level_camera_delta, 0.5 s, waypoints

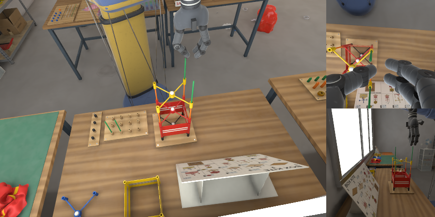R 82 414 574, 9 99 7, 99 -9 12, 13, tips 0 -19 176, 15 17 178, -15 17 178. Base. Camera 869, -5 80 60, 100 7 0

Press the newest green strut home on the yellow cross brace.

R496506514500500500501t500500500i500500500m500500500 B500500500
